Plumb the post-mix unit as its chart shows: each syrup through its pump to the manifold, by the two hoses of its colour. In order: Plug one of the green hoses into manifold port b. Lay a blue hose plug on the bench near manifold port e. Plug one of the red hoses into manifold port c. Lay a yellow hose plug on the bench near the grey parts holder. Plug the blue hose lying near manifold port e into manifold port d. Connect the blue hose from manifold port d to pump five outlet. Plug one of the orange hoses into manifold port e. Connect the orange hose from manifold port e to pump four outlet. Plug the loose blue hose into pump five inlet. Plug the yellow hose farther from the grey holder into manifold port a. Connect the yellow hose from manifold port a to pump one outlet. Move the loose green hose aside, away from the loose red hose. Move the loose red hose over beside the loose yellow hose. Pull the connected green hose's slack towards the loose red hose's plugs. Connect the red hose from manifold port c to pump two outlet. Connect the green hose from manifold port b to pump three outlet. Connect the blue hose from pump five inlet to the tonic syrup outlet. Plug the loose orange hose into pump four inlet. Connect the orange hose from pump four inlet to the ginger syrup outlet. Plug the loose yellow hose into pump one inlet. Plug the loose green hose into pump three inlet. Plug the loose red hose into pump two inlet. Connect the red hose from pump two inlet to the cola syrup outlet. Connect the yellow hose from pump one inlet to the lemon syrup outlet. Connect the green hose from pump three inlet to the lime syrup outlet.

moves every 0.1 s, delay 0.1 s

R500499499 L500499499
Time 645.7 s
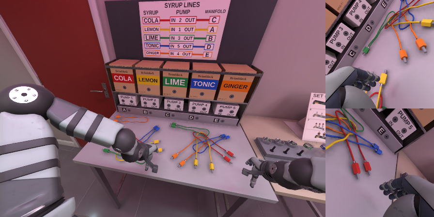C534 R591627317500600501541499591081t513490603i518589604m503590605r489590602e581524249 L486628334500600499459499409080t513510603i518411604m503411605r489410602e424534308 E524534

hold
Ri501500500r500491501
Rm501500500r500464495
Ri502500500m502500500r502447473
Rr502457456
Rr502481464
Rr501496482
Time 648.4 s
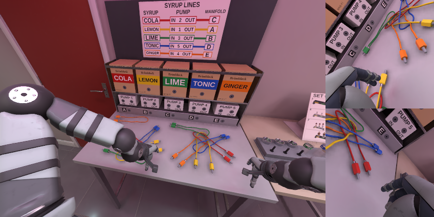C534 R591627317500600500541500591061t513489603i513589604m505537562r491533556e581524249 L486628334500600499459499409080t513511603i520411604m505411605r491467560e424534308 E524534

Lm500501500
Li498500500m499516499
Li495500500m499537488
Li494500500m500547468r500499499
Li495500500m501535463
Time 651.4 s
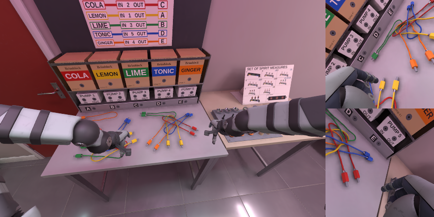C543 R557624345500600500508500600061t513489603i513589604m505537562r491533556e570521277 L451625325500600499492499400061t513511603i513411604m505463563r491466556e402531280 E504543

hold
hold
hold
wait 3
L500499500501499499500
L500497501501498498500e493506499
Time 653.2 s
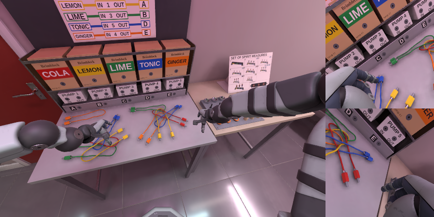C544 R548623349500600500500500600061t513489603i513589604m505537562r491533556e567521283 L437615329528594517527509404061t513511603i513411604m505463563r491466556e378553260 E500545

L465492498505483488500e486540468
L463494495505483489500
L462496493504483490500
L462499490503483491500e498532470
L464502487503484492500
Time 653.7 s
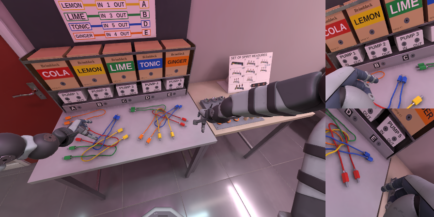C544 R548623350500600500500500600061t513489603i513589604m505537562r491533556e567521283 L420611330539585535554509417061t513511603i513411604m505463563r491466556e371576242 E500545

L467504485502485493500
L472503486502487494500
L476504486501489495500
L482504488500491496500
L488503491500493498500
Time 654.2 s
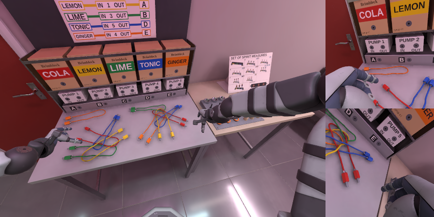C544 R548624350500600500500500600061t513489603i513589604m505537562r491533556e567521283 L401613323539577550577502436061t513511603i513411604m505463563r491466556e373591228 E500545

L494501495
L499500497500499500500
hold
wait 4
L502498498
hold
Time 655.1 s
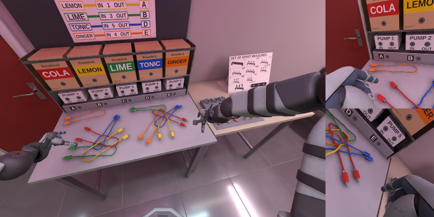C544 R548624350500600500500500600061t513489603i513589604m505537562r491533556e567521283 L397614321537577552581500442061t513511603i513411604m505463563r491466556e374594225 E500545

L502498499
hold
hold
Rt500502501i500493502
Rt500505501i500490501
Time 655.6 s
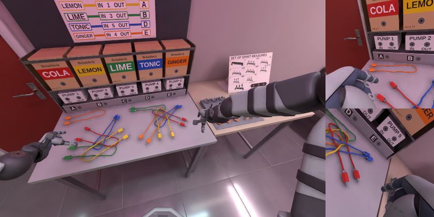C544 R548624350500600500500500600061t513489603i513589604m505537562r491533556e567521283 L397614321537577552581500442061t513511603i513411604m505463563r491466556e374593225 E500545

Rt500508501i500488501
Rt500511501i500489500
Rt500510501i500490500
Ri500489500
Rt500505499i500489500
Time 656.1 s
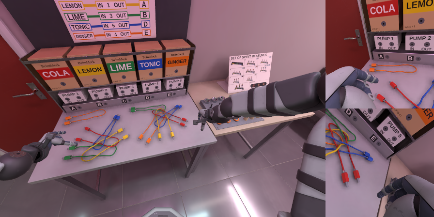C544 R548624350500600500500500600039t513503606i513570605m505537562r491533556e567521283 L397614321537577552581500442061t513511603i513411604m505463563r491466556e374593225 E500545

Rt500507499i500495500
Rt500508499i500495500
Rt500509500i500496500
Rt500510500
Rt500506500i500492499
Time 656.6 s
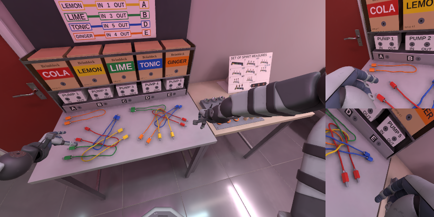C544 R548624350500600500500500600023t513513605i513561605m505537562r491533556e567521283 L397614321537577552581500442061t513511603i513411604m505463563r491466556e374593225 E500545

Rt502522494i503476492m500500498r500500498
Rt500501500i500501500m500500501r500501500
Rt499498501m500500501
Rr500500501
hold
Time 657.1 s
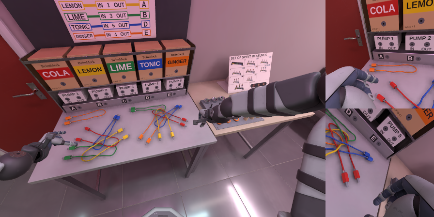C544 R548624350500600500500500600013t513521604i513557605m505537562r491534555e567521283 L397614321537577552581500442061t513511603i513411604m505463563r491466556e374593225 E500545

hold
Rt500499500
hold
hold
R502499498
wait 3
B501503501
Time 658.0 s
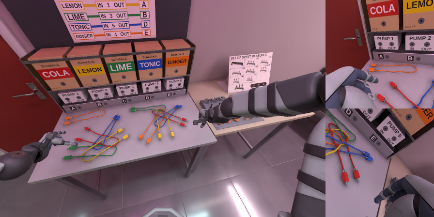C544 R549623350500600501500499600017t513519605i513559605m505537562r491534555e567521283 L397614321537577552581500442061t513511603i513411604m505463563r491466556e374593225 E500545

B505510505
B511520510
B516531514
B520540518
B524547522
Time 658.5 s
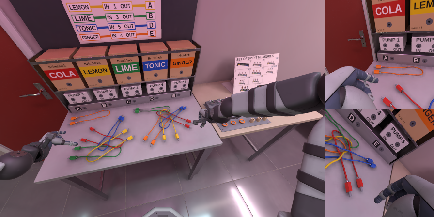C544 R548624350499600501500499600017t513519605i513559605m505537562r491534555e565521284 L396613322537577552581501442061t513511603i513411604m505463563r491466556e371593226 E500545

B526552525
B528557526
B529558527
B529558527
B527556526
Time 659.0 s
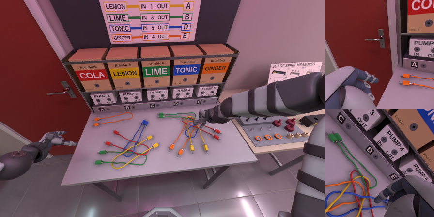C544 R549623350500600500500500600017t513519605i513559605m505537562r491534555e567521283 L397614321537577552581500442061t513511603i513411604m505463563r491466556e374593225 E500545

B525552524
B523546521
B520539518
B515530514
B510519509
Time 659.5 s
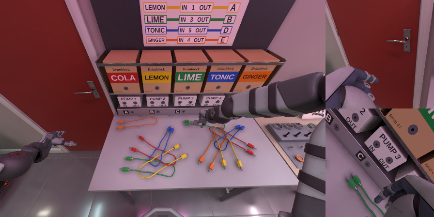C544 R549623349500600500500500600017t513519605i513559605m505537562r491534555e569521282 L398614321538577552581500442061t513511603i513411604m505463563r491466556e375593225 E500545

B505509504
hold
hold
hold
hold
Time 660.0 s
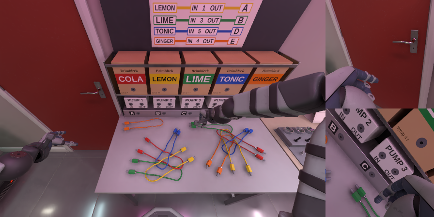C544 R549623349500600501501499600017t513519605i513559605m505537562r491534555e568521283 L398613321537577552581500441061t513511603i513411604m505463563r491466556e374593225 E500545

hold
hold
hold
hold
hold
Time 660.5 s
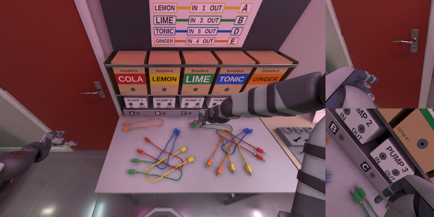C544 R549623349500600500500500600017t513519605i513559605m505537562r491534555e568521283 L397614321538577552581500442061t513511603i513411604m505463563r491466556e374593225 E500545

hold
R499501500500500501500
R495504502498500504500
R490510505496500508500e511513510
R485515510494500513500e519522515
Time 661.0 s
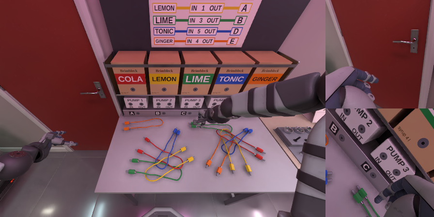C544 R548624350499600500500500600017t513519605i513559605m505537562r491534555e568522284 L397614321537577552581500441061t513511603i513411604m505463563r491466556e374593225 E500545

R483519513492500518500e525530518
R485520516492501521500e529537518
R491520519492502523500e532544516
R501520520492504524500e534550512
R514520519493505523500e535551506
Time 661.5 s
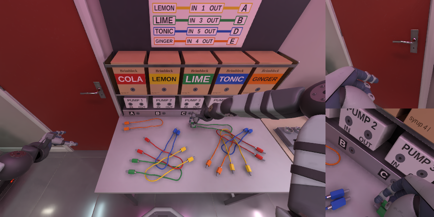C544 R539633356469594487499513599017t513519605i513559605m505537562r491534555e581539292 L397614321537577552581500441061t513511603i513411604m505463563r491466556e374593225 E500545

R527521517495507521500e534551500
R537521514497508518500e530547495
R543520509498508515500e526542491
R542517504499507511500e520533490
R536514500500506507500e515525491
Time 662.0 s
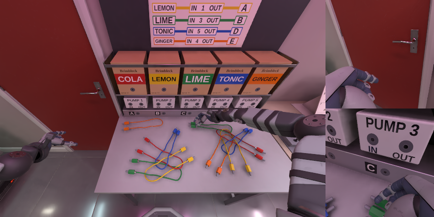C544 R552645366433573485504524597017t513519605i513559605m505537562r491534555e598564291 L397614321537577552581500441061t513511603i513411604m505463563r491466556e374593225 E500545

R525509499501504504500
R512503499
hold
R500500499
hold
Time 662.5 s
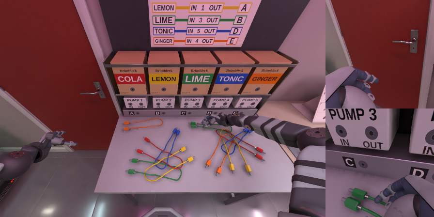C544 R563649367427568489508524597017t513519605i513559605m505537562r491534555e603571288 L397614321537577552581500442061t513511603i513411604m505463563r491466556e373593225 E500545

hold
hold
hold
R499499498
hold
R499499499
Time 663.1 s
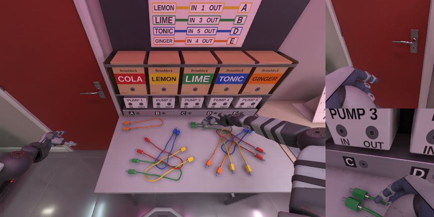C544 R563649367427568489508524597017t513519605i513559605m505537562r491534555e603571288 L397614321537577552581500442061t513511603i513411604m505463563r491466556e373593225 E500545

R500499499
hold
R500499499
R496500498504501499500
R491500497509502497500
R487502497514503495500
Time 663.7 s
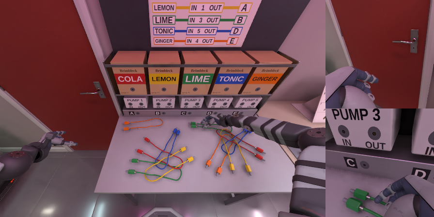C544 R562649366428569493509520598017t513519605i513559605m505537562r491534555e603571287 L397614321537577552581500442061t513511603i513411604m505463563r491466556e373593225 E500545

R485504497516504494500
R489509497511503496500
R495513498505502498500
R498514500
R500512501501500500500
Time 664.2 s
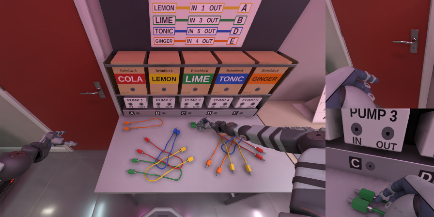C544 R557654366433574509515501599017t513519605i513559605m505537562r491534555e604573287 L397614321537577552581500442061t513511603i513411604m505463563r491466556e374593225 E500545

R501507504
R501502507499500501500t500499500i499501500
R498499506495500501500
R494500504490500501500
R492500503488500502500i500501500
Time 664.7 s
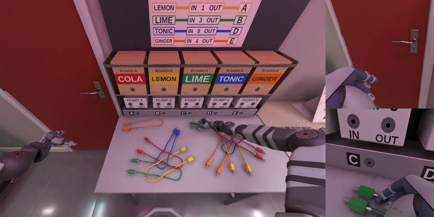C544 R556657369433574506515506599017t512518605i512560605m505537562r491534555e601575290 L397614321537577552581500442061t513511603i513411604m505463563r491466556e373593225 E500545

R491500501487500502500
R493500500489500501500
R496501499493500501500
R498502498496500500500
hold
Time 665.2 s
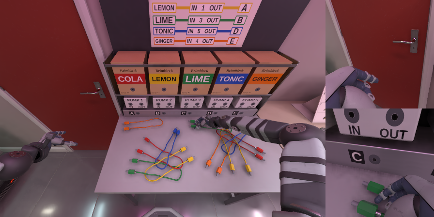C544 R553657370430571493514524596017t512518605i513559605m505537562r491534555e596574294 L397614321537577552581500442061t513511603i513411604m505463563r491466556e374593225 E500545

Ri499502501
hold
Rt500503500i499500501
Rt500506500i499497500
Rt500506500i500494500
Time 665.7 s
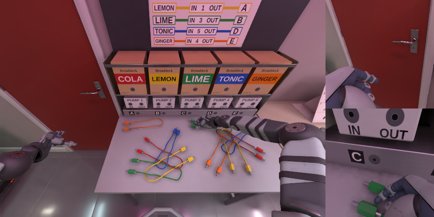C544 R552657370431572492514524596016t512520605i513559606m505537562r491534555e596573294 L397614321537577552581500442061t513511603i513411604m505463563r491466556e374593225 E500545

Rt500505500i500493500
Rt500505500i500494500
Rt501507498i501493498
Rt502520493i503482493m500500497r500500498
Rt503530486i505473485
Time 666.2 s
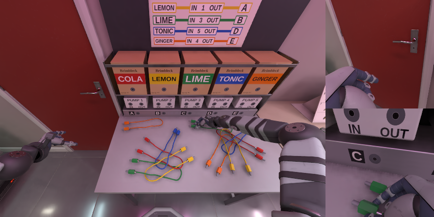C544 R552657370431572492514525596007t513525605i513552606m505537562r491534555e596574294 L397614321537577552581500442061t513511603i513411604m505463563r491466556e374593225 E500545

R501499498t502522491i503480491r500500497
R501494499t502514495i502488495m500500497
R500486500i499487495r500500498
R500477500500500501500t504515496i497486495m500500497r500500498
R501469500500501502500m500500497r500500498
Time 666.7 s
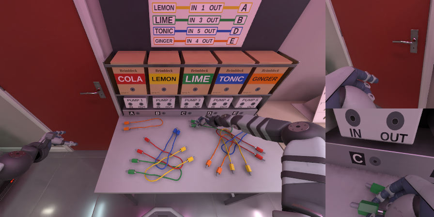C544 R552654370431572492514525596006t511526604i514552605m505537558r491534552e596572294 L397614321537577552581500442061t513511603i513411604m505463563r491466556e374593225 E500545

R502462499499501504500
R501456498499501505500m500500498r500501498
R503455496498501505500t503514496i501486495m500500498r500501498e511481486
R506455494498501505500t502513496i500487495r500501498
R509457490498502506500t502512496i500488496m500501498r500501498
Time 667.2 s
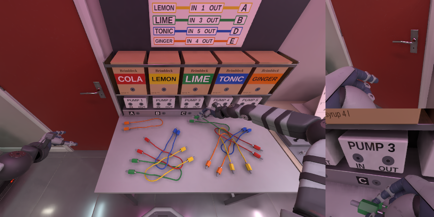C544 R553632369425566492514528595006t511526605i515552606m505537554r491535549e601561288 L397614321537577552581500441061t513511603i513411604m505463563r491466556e374593225 E500545

R510457486498502507500t503511496i501489496
R511458484498502507500t503511497r500501499
R512458484498502506500t503512496
R512459485497502506500t502516495i502485495
R512459485497502506500t503521492i503481492
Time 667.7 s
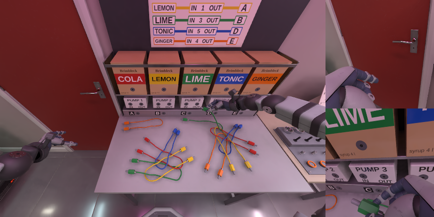C544 R559609362418556493515533593006t511526604i513552605m505538552r491536547e609553275 L397614321537577552581500441061t513511603i513411604m505463563r491466556e373593225 E500545

R512458484498502506500t504524491i504477490
R512458484498502507500t505527489i505474488
R512459484498502507500t506529487i505472485
R512459484498502506500t507531485i506470484
R511458484497502506500t507529486i506472485
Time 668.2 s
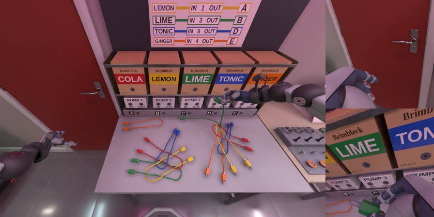C544 R565587354411545495515539591005t509527604i513551605m505538552r491536547e615549263 L397614321537577552581500441061t513511603i513411604m505463563r491466556e373593225 E500545

R511458485497503506500t507527487i505473486
R512459485498503506500t507525489i504475488
R512459484498503506500t507524490i504476489
R512459484498503506500t507523491i504477489e502498490
R511458484498503506500t506522491i503478490e502500494
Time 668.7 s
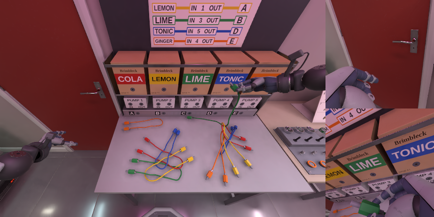C544 R571564346406534499515544588005t509527604i514551605m505538552r491536547e617547253 L397614321537577552581500441061t513511603i513411604m505463563r491466556e373593225 E500545

R511459484498503506500t506522492e500499498
R512459484498503506500t506521492e498496501
R512459484498503506500i503479491e496492503
R511458484498503506500e494488502
R510458484498503506500e492484502
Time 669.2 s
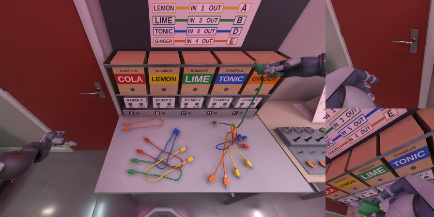C544 R578542338403523503515550586005t509527604i516551605m505538552r491536547e617546251 L397614321537577552581500442061t513511603i513411604m505463563r491466556e373593225 E500545

R510460484498503506500t507523491i500477489
R508468487498502504500t508523491
R505478491499501503500t509523491
R502488495i503478490
Rt508520492i503481492
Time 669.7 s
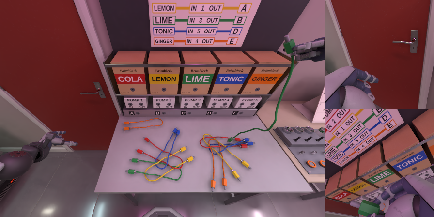C544 R582525332401515507514553584005t510527604i513551605m505538552r491536547e613538251 L397614321537577552581500442061t513511603i513411604m505463563r491466556e373593226 E500545

Rt505513496i502489496
R501500499t503510497i501492497
Rt501511497i501490497
Rt501513496i502487496
Rt501515496i503485495
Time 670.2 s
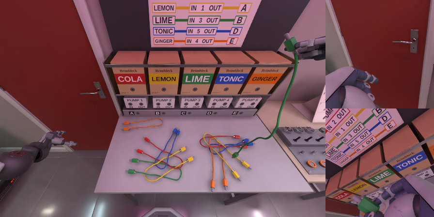C544 R582525332401515507514553584006t513526604i513552605m505538552r491536547e612537251 L397614321537577552581500442061t513511603i513411604m505463563r491466556e373593225 E500545

Rt502515495i503484494
Rt501515495
hold
hold
hold
